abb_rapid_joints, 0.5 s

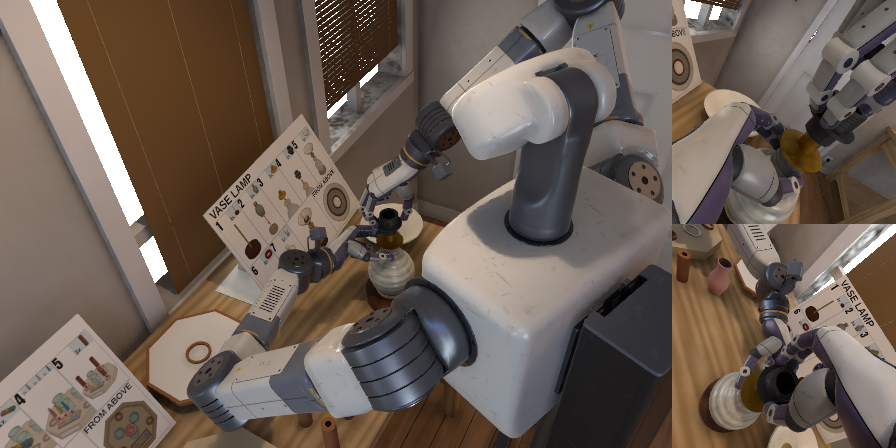R joints 130 37 -144 125 86 -16 24, 447 -95 249, 0 -1 -100, 51 86 -1, 47, tips 15 16 125, 24 77 125, 6 78 125, -10 40 66, -21 39 59. L joints 47 28 -75 86 132 -35 -7, 453 -93 158, -60 -74 -31, -77 63 -1, 36, tips 15 -20 124, 24 -69 125, 6 -73 126, -10 -43 56, -22 -42 51. Torso joints 771. Base. Camera -247 485 1066, 62 -40 -67, -61 -79 -9
T_ROB_R: MoveAbsJ [130.2,37.0,-144.4,125.1,86.3,-16.2,24.0], vmax, fine, tool0;
T_ROB_R: g_MoveTo 46.5;
T_ROB_R: Set_thumb [15.0,16.0,124.5];
T_ROB_R: Set_index [23.7,77.3,125.3];
T_ROB_R: Set_middle [6.2,77.8,125.2];
T_ROB_R: Set_ring [-10.0,39.9,65.8];
T_ROB_R: Set_little [-21.1,39.5,59.3];
T_ROB_L: MoveAbsJ [47.4,28.3,-74.8,85.9,131.6,-34.9,-6.9], vmax, fine, tool0;
T_ROB_L: g_MoveTo 35.8;
T_ROB_L: Set_thumb [14.8,-20.2,124.3];
T_ROB_L: Set_index [24.3,-69.2,125.4];
T_ROB_L: Set_middle [5.5,-72.8,125.6];
T_ROB_L: Set_ring [-9.7,-43.3,55.9];
T_ROB_L: Set_little [-22.1,-41.9,50.5];
Set_torso [771.0];
Set_base [0.0,0.0,0.0];

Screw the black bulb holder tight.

T_ROB_R: MoveAbsJ [113.5,46.6,-124.0,117.2,115.2,-33.8,-28.8], vmax, fine, tool0;
T_ROB_R: g_MoveTo 46.9;
T_ROB_R: Set_thumb [15.1,16.1,124.5];
T_ROB_R: Set_index [23.7,78.1,125.4];
T_ROB_R: Set_middle [6.2,77.6,125.2];
T_ROB_R: Set_ring [-10.0,40.0,65.8];
T_ROB_R: Set_little [-20.8,39.5,59.5];
T_ROB_L: MoveAbsJ [47.3,28.2,-74.8,85.7,131.7,-35.1,-6.7], vmax, fine, tool0;
T_ROB_L: g_MoveTo 20.7;
T_ROB_L: Set_thumb [16.8,-46.1,117.3];
T_ROB_L: Set_index [23.1,-58.4,122.6];
T_ROB_L: Set_middle [4.7,-59.9,121.6];
T_ROB_L: Set_ring [-9.8,-43.5,55.9];
T_ROB_L: Set_little [-21.5,-41.0,51.0];
